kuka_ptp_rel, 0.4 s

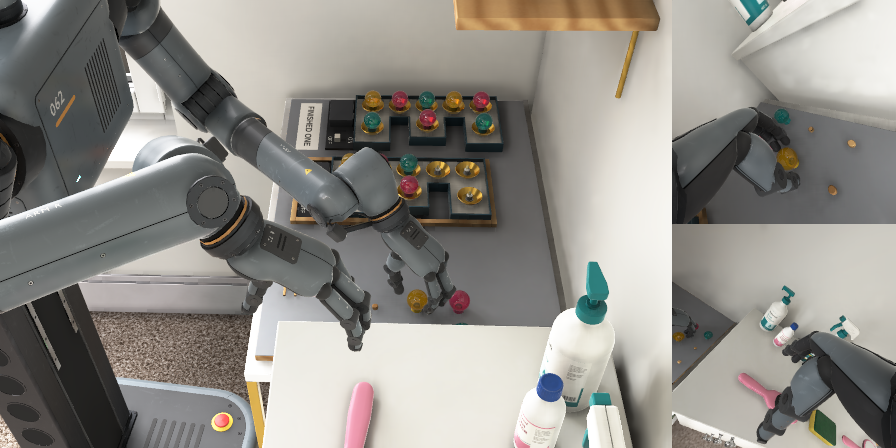R joints 71 111 -58 131 -93 61 -134, 450 -241 1161, -1 -1 -100, 100 1 -1, 96, tips 17 -13 122, 29 106 123, 6 107 125, -18 107 121. L joints 14 20 -38 98 12 -60 21, 556 66 831, 0 0 -100, -91 41 0, 43, tips 16 -18 124, 26 -77 125, 6 -77 124, -13 -40 67. Torso joints 729. Camera 586 -766 1850, -13 68 -72, 99 15 -3

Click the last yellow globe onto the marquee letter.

R: PTP_REL {A1 0.02, A2 0.03, A3 0.02, A4 0.05, A5 0.01, A6 0.02, A7 0.03}
L: PTP_REL {A1 -0.03, A2 0.02, A3 0.01, A4 0.06, A5 -0.01, A6 -0.01, A7 0.00}
L: GRIP(11.5)
L: SET_thumb({thumb_x 0.5, thumb_y -6.1, thumb_z -0.4})
L: SET_index({index_x -0.8, index_y 6.8, index_z -0.3})
L: SET_middle({middle_x 0.0, middle_y 6.0, middle_z -0.2})
